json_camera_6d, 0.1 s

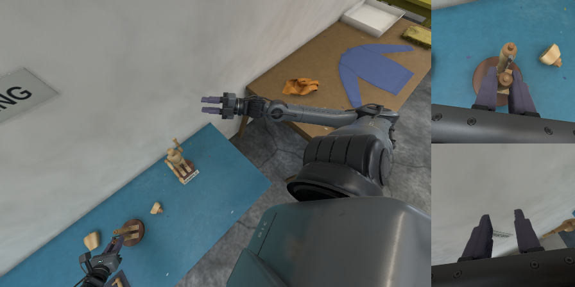R -45 -158 606, -100 -8 5, -2 73 68, 34. L -435 433 658, -13 -27 95, 98 -18 8, 20. Base. Camera 911, 0 -41 -91
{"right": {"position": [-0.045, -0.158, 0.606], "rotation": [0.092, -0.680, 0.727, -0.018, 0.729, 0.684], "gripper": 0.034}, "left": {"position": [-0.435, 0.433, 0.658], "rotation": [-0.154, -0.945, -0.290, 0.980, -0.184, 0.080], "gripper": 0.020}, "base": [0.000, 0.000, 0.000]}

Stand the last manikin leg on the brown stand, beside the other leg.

{"right": {"position": [-0.045, -0.158, 0.606], "rotation": [0.092, -0.680, 0.727, -0.018, 0.729, 0.684], "gripper": 0.034}, "left": {"position": [-0.435, 0.432, 0.658], "rotation": [-0.154, -0.945, -0.287, 0.980, -0.184, 0.080], "gripper": 0.034}, "base": [0.000, 0.000, 0.000]}
